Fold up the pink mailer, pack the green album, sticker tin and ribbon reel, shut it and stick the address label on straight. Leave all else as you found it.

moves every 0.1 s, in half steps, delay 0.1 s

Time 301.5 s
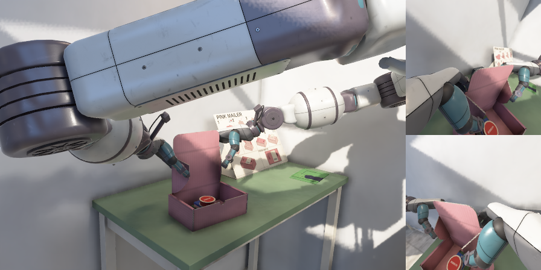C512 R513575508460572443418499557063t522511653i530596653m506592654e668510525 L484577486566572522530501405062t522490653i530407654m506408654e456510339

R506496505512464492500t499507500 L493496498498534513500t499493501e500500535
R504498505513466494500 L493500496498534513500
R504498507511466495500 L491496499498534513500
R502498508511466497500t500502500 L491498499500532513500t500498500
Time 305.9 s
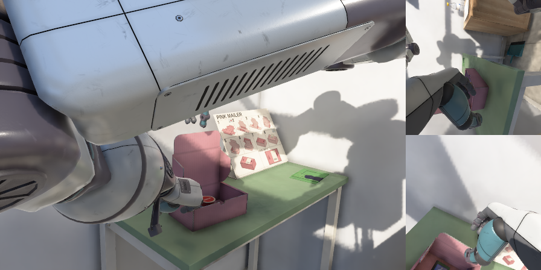C512 R496539499499600501440499580051t522522653i530594654m506593654e617483530 L482589438463564567412500452050t522478653i530407655m506407654e466505289

hold
R500512500502502499500t500502500i500498500m500498500 Lt500503500i500497500m500496500
R502526499t500504500i500496500m500496500 Lt500505500i500495500m500495500
R504534499i500496500m500496500 Lt500504500i500496500
R504532499502500501500t499504500i500496500m500496500
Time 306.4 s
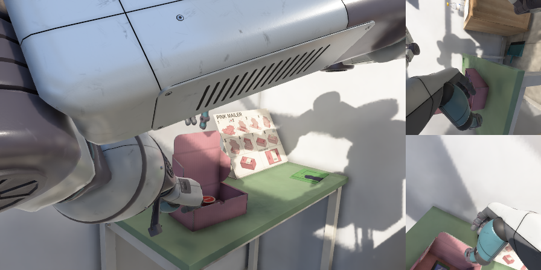C512 R497541499499600501441499581047t522524653i530592654m506592654e616484530 L482589438463564567412500452056t521480653i530404655m506404654e466505289

R504530499t499503500i500496500m500496500
R505532496t500503500i500496500m500496500
R505532496t500503500i500496500m500496500e502512499
R502530499t500503500i500496500m500496500e501508498
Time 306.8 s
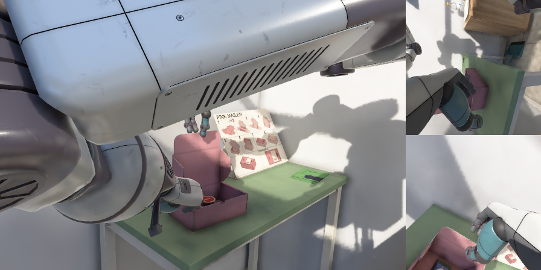C512 R497548499499600502441497581038t521528653i530586654m506586654e617488529 L482589438463564567412500452059t521482653i530402655m506402654e466505289

R495518510498500499500t500504500i500496500m500496500e498504499
R486508521494500495500i500496500m500496500e493498498
R483504526491500492500t500504500i500496500m500496500
R479500527489500493500t500504500i500496500m500496500
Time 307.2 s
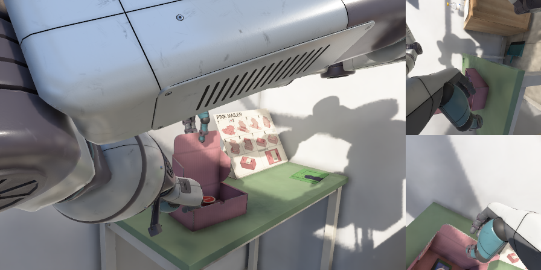C512 R497552501500600501441500581029t521532653i530581654m506581654e617489529 L483589438463564567412500452059t521482653i530402655m506402654e466505289

R480500525489500493500t500504500i500496500m500496500
R480504525489500493500t500499500i500496500m500496500
R480500525491500492500i500496500m500496500
R482500524493502496500i500496500m500496500
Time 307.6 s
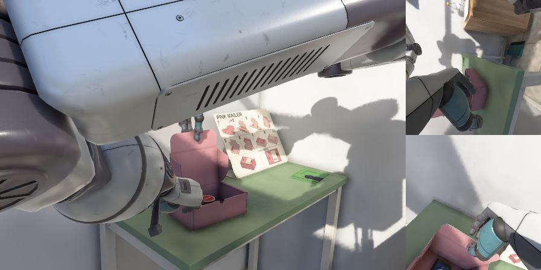C512 R493552505506600493441509580021t521534653i530576654m506576654e614488529 L482589438463564567412500452059t521482653i530402655m506402654e466505289

R490500514503502503500i500496500m500496500
R501504502516500512500i500496500m500496500
R506504494527498519500i500495500m500496500e516502504
R508504491530500522500i500495500m500496500e518504503 L502500499
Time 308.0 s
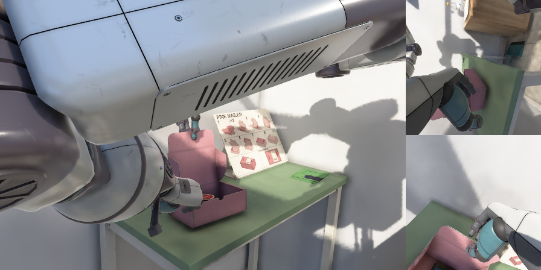C512 R490553509505600495441507581019t521532653i530571655m506571654e613489528 L482589438463564567412500452059t521482653i530402655m506402654e466505289

R506504492530500522500i500495500m500495500e513510502
R503510491528500523500t500503500i500499500m500501500e510520499
R504514493530500522500t501512498i500495498m500499499e508526500
R506512492530500522500t502524494i499488494m500495497e505526496
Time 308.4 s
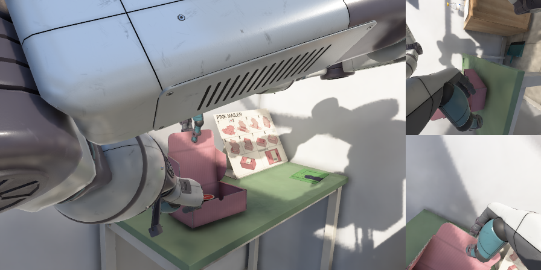C512 R491553508490598515442482580013t521532653i530566655m506567654e616491529 L483589437463564567412500452059t521482653i530402655m506402654e466505289

R508514491530500522500t504534488i499481490m501490495e503530495
R506516492532500524500t503529488i499481490m501491495e500532494
R506520492532500524500t504530488i499478490m501490496e495536491
R506526492532500524500m500489495e493538490
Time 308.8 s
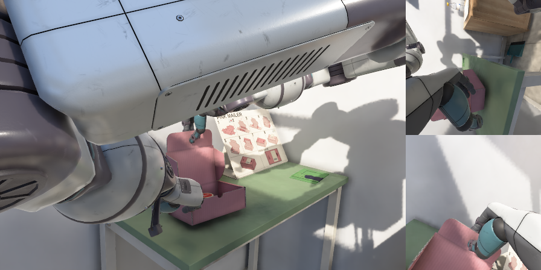C512 R492555507475590535447457573000t522545651i529563653m506564652e617496528 L483589438463564567412500452059t521482653i530402655m506402654e466505289

R506532492532500524500t504527489i499477489e490542486
R506536492532500524500i498476488e487546485
R506538492534500523500t504527488i498478489m502489495e484548482
R506540492534500523500e481550479
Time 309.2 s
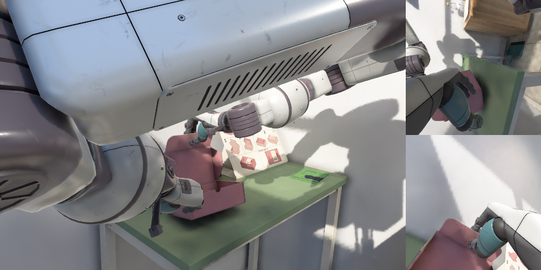C512 R492557506461575554456433561000t522547651i530563654m505565653e616503526 L483589437463564567412500452059t521482653i530402655m506402654e466505289

R504536493532500524500e478546477
R504536493532500524500e477544478
R502536493532500522500
R502536493529500520500e487556472
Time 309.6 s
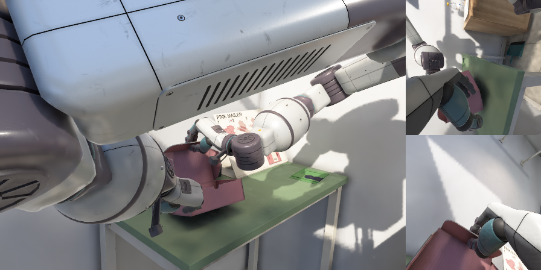C512 R493561506450553569469415543000t523546651i531563654m506564653e612511522 L483589438463564567412500452059t521482653i530402655m506402654e466505289

R502534493527500521500e501568468
R504536493527500519500e506574465
R504538493526500517500e508574464
R502534493524500516500e507566467
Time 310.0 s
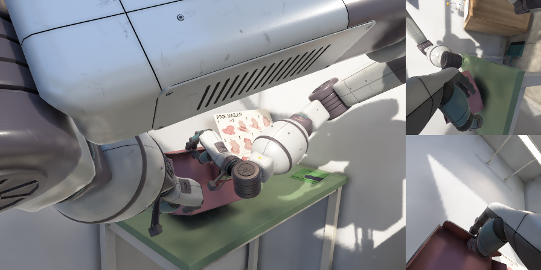C512 R493565505444530577483405525000t523546651i531563654m506564653e611523516 L483589438463564567412500452059t521482653i530402655m506402654e466505289

R503528495514500510500e505544475
R501518496
R499512498499500498500t503530486m500490495
hold
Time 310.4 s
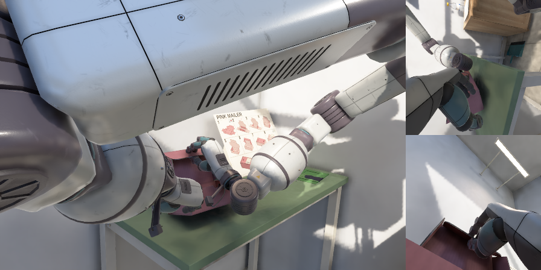C512 R494568505442515580492401513000t523545651i531563654m506564653e612531512 L483589438463564567412500452059t521482653i530402655m506402654e466505289

hold
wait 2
L497498503
hold
hold
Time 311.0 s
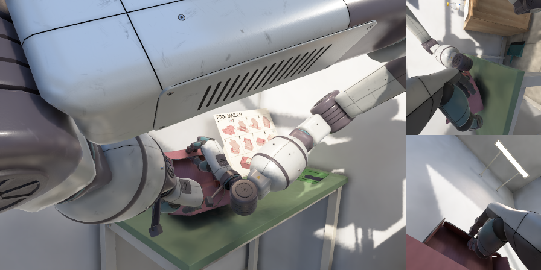C512 R494568505442515580492401512000t522545651i531563654m505564653e612531512 L483589438463564567412500452059t521482653i530402655m506402654e466505289

hold
R503504495489500491500t502516494i498489495m501495497e521510502
R504496493481500485500t500499500i500499500m500499500e540512507
R506490492476500482500i501500500m500501500
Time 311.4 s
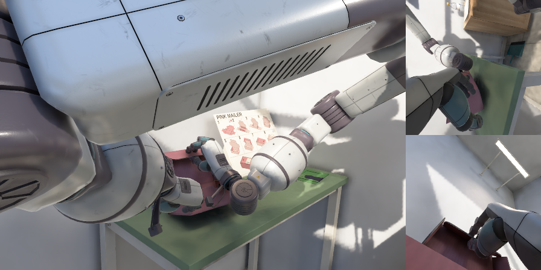C512 R494568505442517580490401514000t522545651i531563654m505564653e613532512 L482589438463564567412500452059t521482653i530402655m506402654e466505289

R505486494476500482500i501500500
R503478495476500482500t500500499i500500499m500500499
R504474493475500480500m500501499
R507472489475500480500t500495500i500504499m500505500
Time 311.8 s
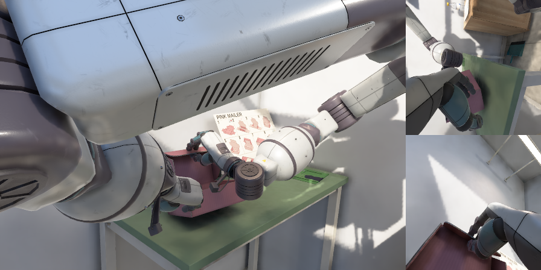C512 R495565503445536575479407529003t522543651i532566654m505566654e619531515 L482589438463564567412500452059t521482653i530402655m506402654e466505289

R510472486475500480500t499491501i499513499m500513500
R510474486478500484500t499489502i499519500m501516501e511476515
R510474486481500485500t499487502i498516501m501514501 L500502500
R509480489483500486500t500486501i499512501m501511501
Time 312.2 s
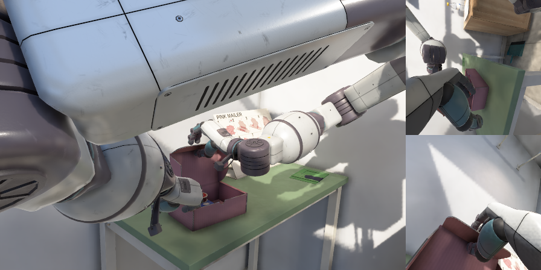C512 R497560500451555568468416544024t521534652i531578653m505578654e623527518 L482589438463564568412500452059t521482653i530402655m506402654e466505289

R510484486483500486500t500485500i499509501m500510500
R518474476489500491500i500510501m500510500
R525460465492500494500t500491500i500510500m500511500e500488506
R527452465486502490500t500492500i500510500m500511500e497480509
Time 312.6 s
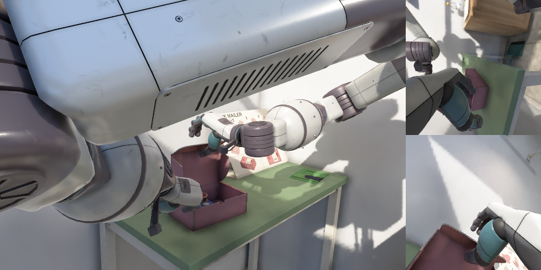C512 R499556497456566561461424553055t521517653i530593655m506593654e624524520 L482589438463564567412500452059t521482653i530402655m506402654e466505289

R521452473476502482500t500491500i500510500m500511500e495474512
R513456481470500478500t500490500i500511500m500510500e497472511
R509464489468500476500t500494500i500507500e495474510
R505466494467500474500t500498500e492474509
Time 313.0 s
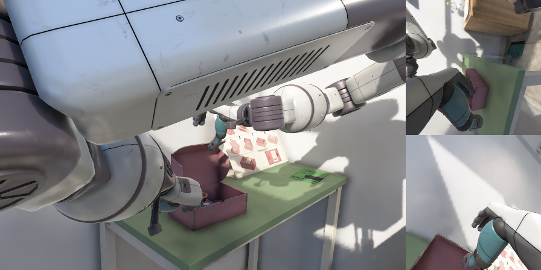C512 R504547490463578551454437563080t521506653i530607655m506607654e624519522 L482589438463564567412500452059t521482653i530402655m506402654e466505289

R503470497467500474500t500501500e488470510
R498474501467500474500t500502500e487460512
R495478506470500476500e487462512 L505504503
R491484511470500478500e490472507 L527516513
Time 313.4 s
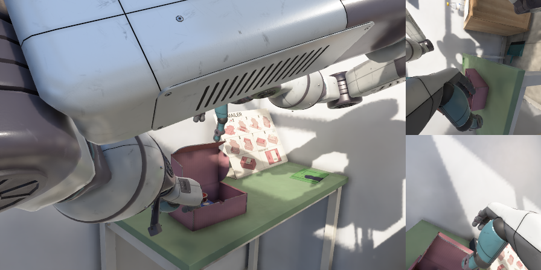C512 R506541488478592531446461575085t521505653i530610655m506610654e622513524 L482589438463564567412500452059t521482653i530402655m506402654e466505289

R488492516471500480500e491484505 L554534525
R486494521471500480500e489486503 L571544535
R483496526470500478500e485486500 L579548539
R478500530470500476500e480488498 L579546541500500500500
